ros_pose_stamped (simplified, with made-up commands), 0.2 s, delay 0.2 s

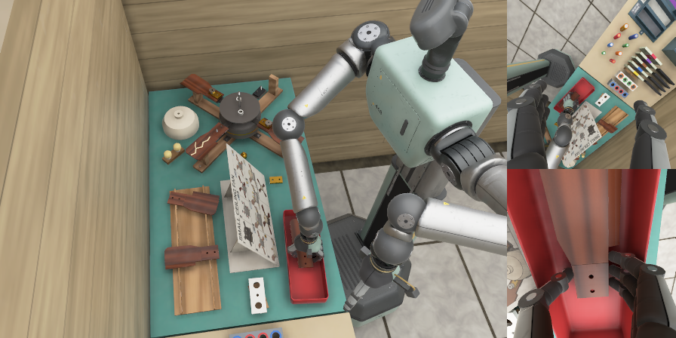R 389 86 27, -1 -1 -100, -94 33 1, 51, tips 0 -36 145, 23 33 147, 0 33 147, -23 33 147. L 407 383 499, 0 0 -100, 94 35 0, 126, tips 0 76 145, 23 -74 147, 0 -74 147, -23 -74 147. Base. Camera 803 628 1565, -21 -52 -83, -93 38 0
right_pose: {position: {x: 0.3887, y: 0.0861, z: 0.0274}, orientation: {x: 0.577, y: -0.817, z: -0.002, w: 0.007}}
right_gripper: {position: 0.0509}
right_thumb: {thumb_x: 0.0000, thumb_y: -0.0358, thumb_z: 0.1451}
right_index: {index_x: 0.0230, index_y: 0.0329, index_z: 0.1468}
right_middle: {middle_x: 0.0000, middle_y: 0.0328, middle_z: 0.1471}
right_ring: {ring_x: -0.0230, ring_y: 0.0327, ring_z: 0.1468}
left_pose: {position: {x: 0.4073, y: 0.3828, z: 0.4985}, orientation: {x: -0.571, y: -0.821, z: 0.001, w: 0.001}}
left_gripper: {position: 0.1261}
left_thumb: {thumb_x: 0.0000, thumb_y: 0.0757, thumb_z: 0.1449}
left_index: {index_x: 0.0230, index_y: -0.0740, index_z: 0.1466}
left_middle: {middle_x: 0.0000, middle_y: -0.0740, middle_z: 0.1466}
left_ring: {ring_x: -0.0230, ring_y: -0.0740, ring_z: 0.1466}
base: {forward: 0.0000, left: 0.0000, turn_left: 0.000}

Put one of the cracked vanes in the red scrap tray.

right_pose: {position: {x: 0.3885, y: 0.0862, z: 0.0279}, orientation: {x: 0.577, y: -0.817, z: -0.001, w: 0.007}}
right_gripper: {position: 0.0571}
right_thumb: {thumb_x: 0.0000, thumb_y: -0.0396, thumb_z: 0.1450}
right_index: {index_x: 0.0230, index_y: 0.0367, index_z: 0.1467}
right_middle: {middle_x: 0.0000, middle_y: 0.0366, middle_z: 0.1470}
right_ring: {ring_x: -0.0230, ring_y: 0.0365, ring_z: 0.1468}
left_pose: {position: {x: 0.4073, y: 0.3827, z: 0.4986}, orientation: {x: -0.571, y: -0.821, z: 0.000, w: 0.001}}
